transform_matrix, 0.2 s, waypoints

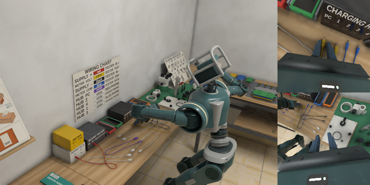R 292 -390 259, 54 39 -74, 59 -81 -1, 26. L 518 55 29, 66 12 -74, 17 -99 -1, 19. Base. Camera -373 1526 1087, 46 -78 -43, -85 -53 4
right matrix: 0.605 0.586 0.539 0.292 0.433 -0.810 0.395 -0.390 0.668 -0.006 -0.744 0.259; gripper: 0.026
left matrix: 0.735 0.168 0.657 0.518 0.119 -0.986 0.119 0.055 0.668 -0.009 -0.744 0.029; gripper: 0.019
base: 0.000 0.000 0.000

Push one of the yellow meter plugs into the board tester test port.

right matrix: 0.605 0.586 0.539 0.292 0.434 -0.810 0.395 -0.390 0.668 -0.005 -0.744 0.259
left matrix: 0.733 0.166 0.659 0.523 0.118 -0.986 0.117 0.056 0.669 -0.008 -0.743 0.017
